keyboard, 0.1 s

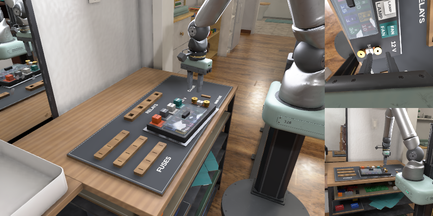R 128 411 891, 0 100 0, -77 0 63, 32. Base. Camera 521, 0 49 87, 100 0 0

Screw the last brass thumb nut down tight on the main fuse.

> a5 r19 z28
